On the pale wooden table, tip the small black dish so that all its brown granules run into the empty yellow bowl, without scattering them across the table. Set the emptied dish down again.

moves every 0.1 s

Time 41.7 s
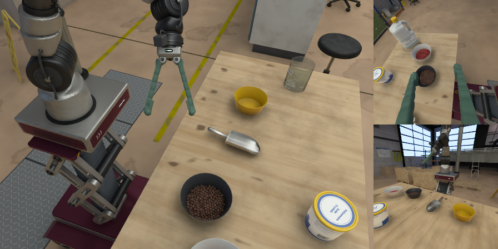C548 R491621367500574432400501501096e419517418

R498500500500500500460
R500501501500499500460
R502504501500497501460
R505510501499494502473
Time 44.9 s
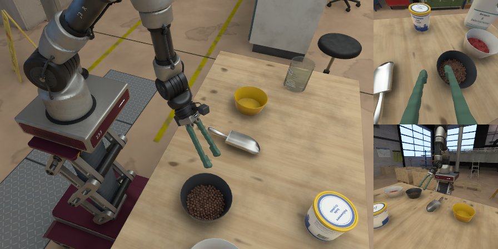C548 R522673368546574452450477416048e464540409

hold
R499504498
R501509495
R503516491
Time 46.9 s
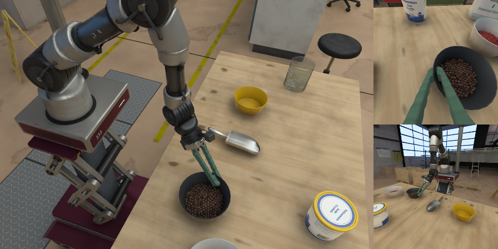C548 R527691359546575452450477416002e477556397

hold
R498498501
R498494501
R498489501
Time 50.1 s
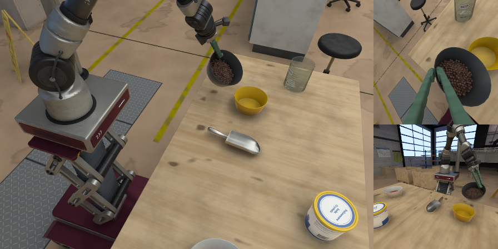C548 R536656491535583543550522416002e457536435

R499499505
hold
hold
hold
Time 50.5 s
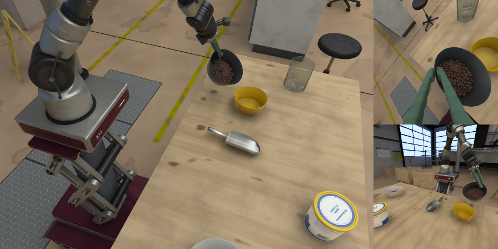C548 R537656492535583544550523417002e458537435

hold
hold
hold
hold
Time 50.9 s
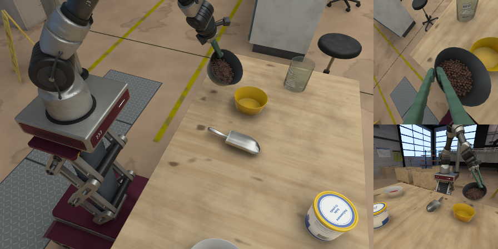C548 R537656492535583544550523417002e458537435

hold
R501497500501501502500
R506495499503503504500
R514492497506505506500
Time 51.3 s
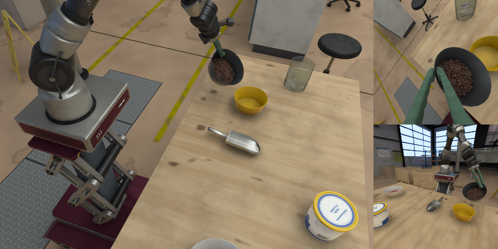C548 R539655492532583546547529416002e458537436

R522488495508507507500
R529487493510508509500
R531489493512509510500
R529494492512509509500
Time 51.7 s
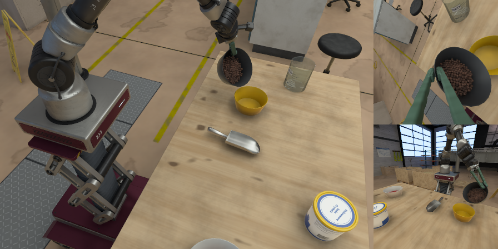C548 R552651489527579556530548418002e465542434

R527497490513510509500
R522497490513509508500
R517496489513509508500
R514495489512508507500
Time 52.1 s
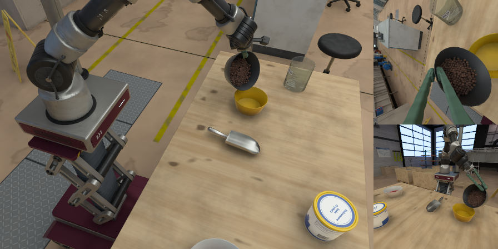C548 R562650483525570567512567426002e473549427

R512495489512507506500
R510496490511507505500
R508497490510506505500
R506498491509505504500
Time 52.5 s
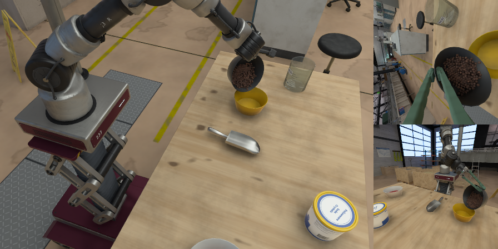C548 R567649479527560575500578437002e478554420

R506497491508505504500
R506497491508505504500
R505498491508505503500
R504498491509505503500
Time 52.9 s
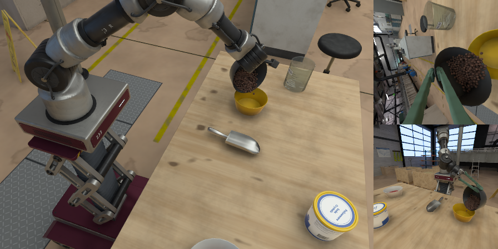C548 R570648475529553580493584447002e480557414

R504498491509505503500
R504498490508504503500
R503498490508504503500
R503499490509505503500
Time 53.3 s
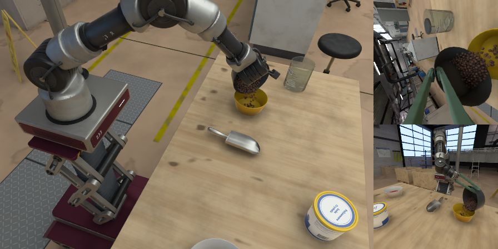C548 R573648470533543584485590460002e482561408

R503498489509505502500
R503498489508505502500
R502498489509504503500
R501497490509504502500e512527482
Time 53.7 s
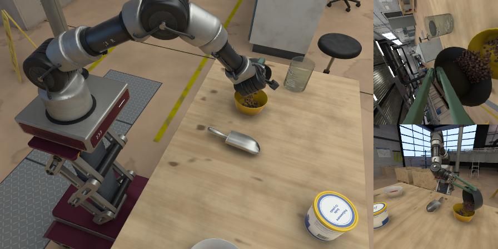C548 R575648465538533587479594474002e484565402

R502498488509505502500
R501499488509505502500
R500499489509504501500
R500500489509505501500
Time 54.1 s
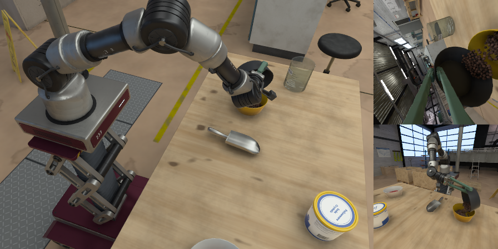C548 R576648459544522587476596488002e485569394

R500499488509505502500
R500499488509505502500
R499500488510505501500
R498501488510505500500
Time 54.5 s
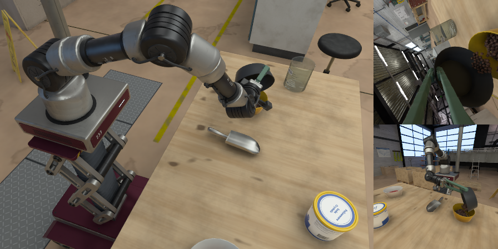C548 R577649454550510586474596504002e485574387

R498502488510505500500
R498501488509504501500
R497501491508504501500
R497500493506503500500
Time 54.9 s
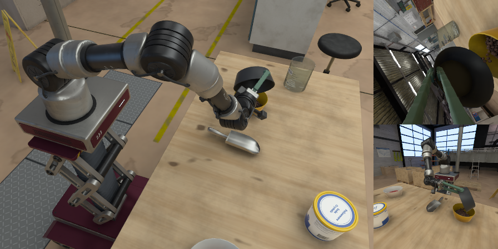C548 R577650449556500583474595518002e485580381

R498500496505502500500
R498499498
hold
hold
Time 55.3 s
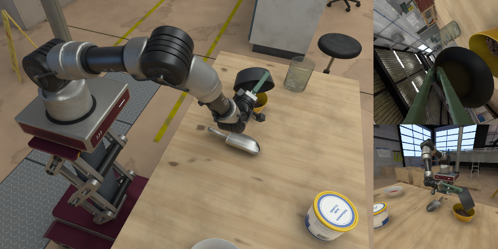C548 R576650448557497582474594521002e486582380

hold
hold
hold
hold
R498498501
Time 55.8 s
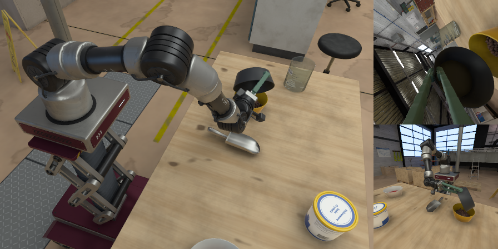C548 R577650448557497582474594521002e486582380

hold
hold
R497496499498500500500
R495494496495500500500
R492491491492500500500
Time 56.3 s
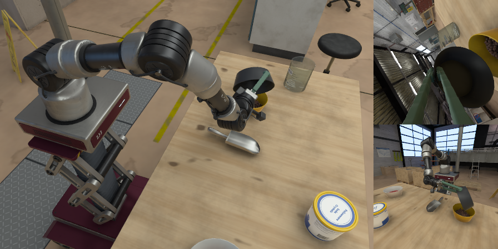C548 R576649446557502582474595516002e484579380

R489489488488500501500
R488487485485499501500
R486487483483499501500
R485489482482499502500
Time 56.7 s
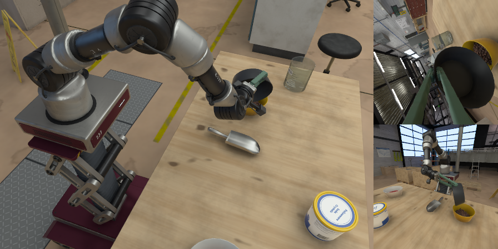C548 R570644439556523580472596493002e477562383

R485491481483499502500
R485492480483500501500
R485494480482500501500
R485495480482500502500
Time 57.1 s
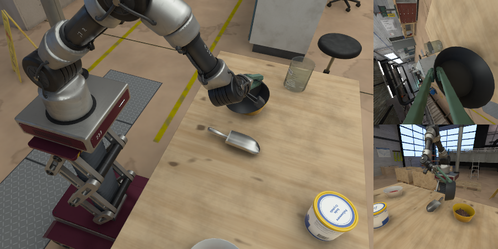C548 R564642430555545570469589467002e467548389

R485497479482500502500
R485499478482500501500
R485501478482500501500
R485502477482500502500
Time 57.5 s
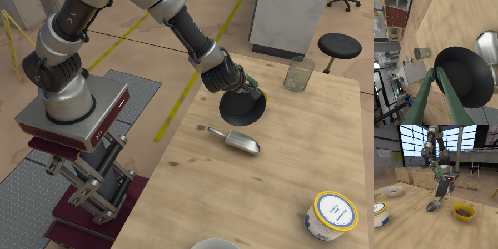C548 R558642421553564555467576444002e459538396

R484503477482500502500
R484505476482501501500
R484507475482501501500
R484508475482501501500
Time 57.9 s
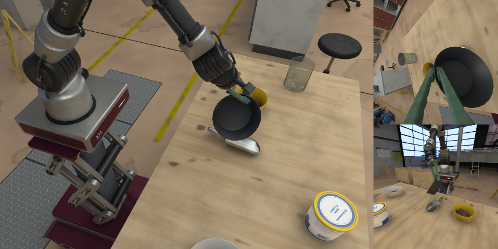C548 R552645411552577537465559428002e452532402

R485509474482501501500
R485511474482501501500
R484512473482501501500
R484514473482501501500
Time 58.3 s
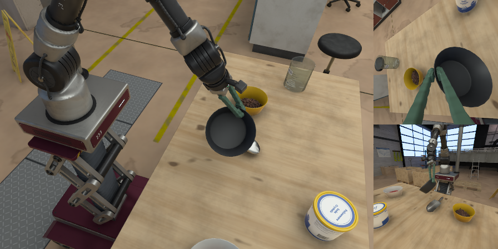C548 R545651398551585511462533414002e449529407

R484516472482502501500
R484518471482502501500
R483520470482502501500
R483522470482502501500
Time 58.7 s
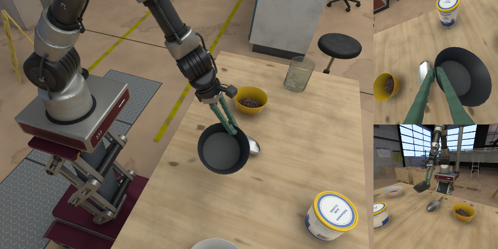C548 R539657386549586489460511409002e451530408

R484523470483502501500
R483526468482501500500
R483528468482501500500
R483532467484502500500
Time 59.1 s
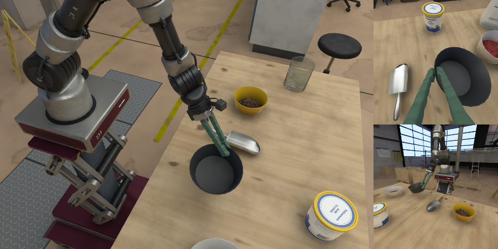C548 R532670371548579463458483411002e459536403

R484534468486502500500
R486535472490501500500
R488533479494501500500e534539487
R491528487
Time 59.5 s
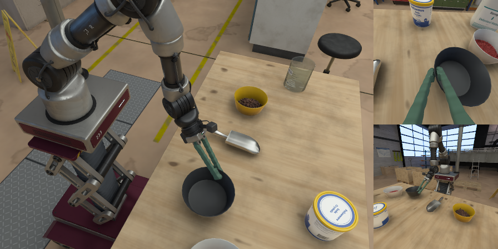C548 R527685360547574452457472414002e471550396

R495520494
R496514497
R497509499
hold
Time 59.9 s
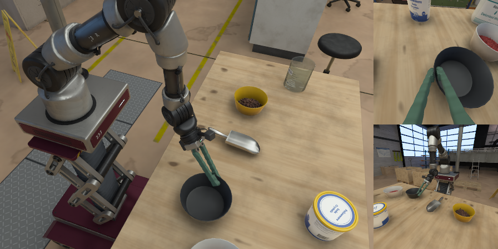C548 R526691359547574452457471414002e476556393

hold
hold
hold
hold
R499500500499500500540
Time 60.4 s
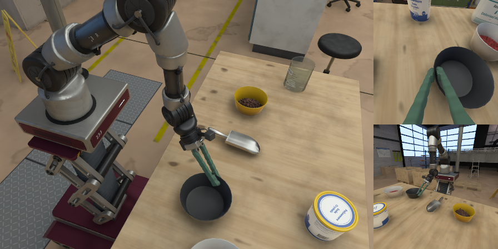C548 R526691359547574452457472414002e476556393

R498500500499500500540
R498499500500500500540
R498499500500500500540
R498499500500500500540
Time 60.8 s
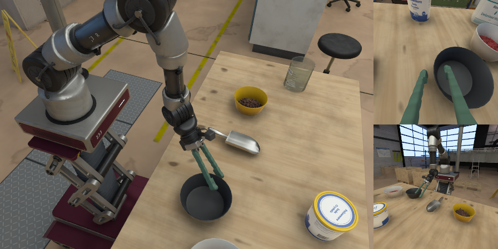C548 R526691359547574451457471415046e476556393

R498500500500500500540
R498500500500500500532
hold
R498498501
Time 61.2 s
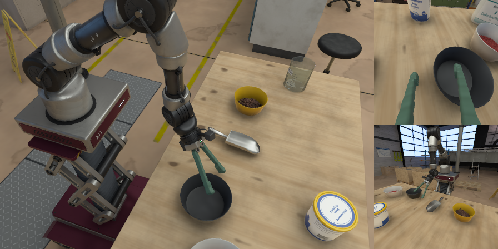C548 R526691359547574452457471414096e476556393

R497494503
R495487506
R492477511
R490468515
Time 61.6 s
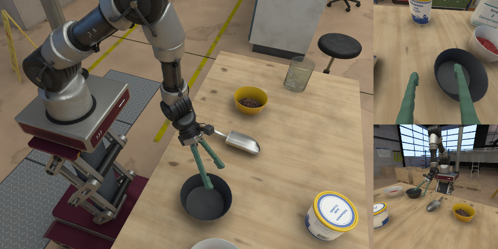C548 R525687360547574452457471414096e473551396

R488460518
R487457519
R487461518
R489469515
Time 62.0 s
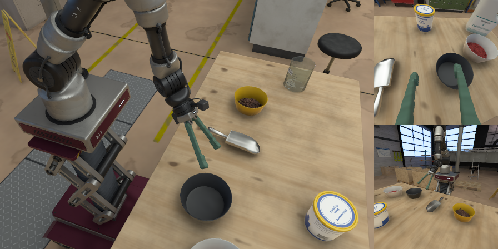C548 R520668370547574452457471414096e459536406

R493478510
R496486506
R497494503
hold
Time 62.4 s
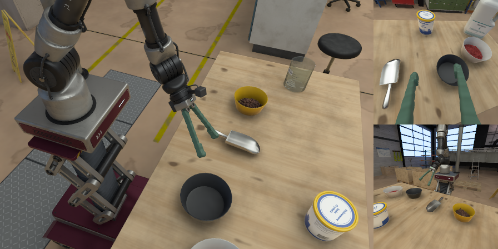C548 R519662373547574452457471414096e452531410

hold
hold
R498499500
hold
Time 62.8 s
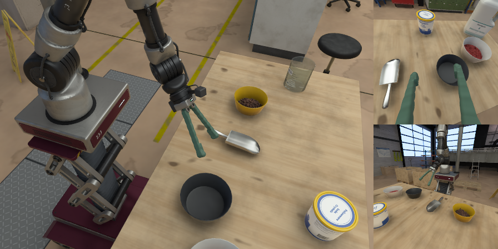C548 R519662373547574452457471414096e452531410

hold
hold
hold
hold
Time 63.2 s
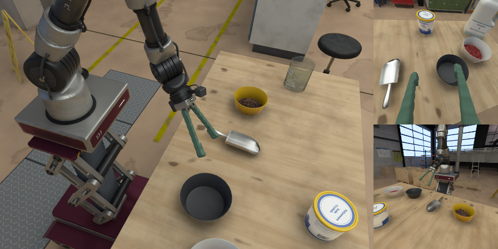C548 R519662373547574452457471414096e452531410

hold
hold
hold
hold
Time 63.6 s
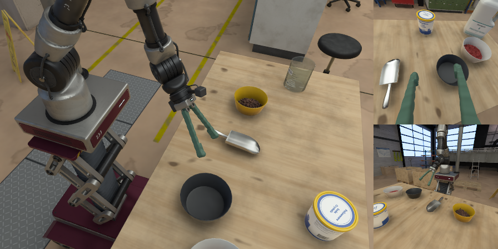C548 R519662373547574452457471414096e452531410

done
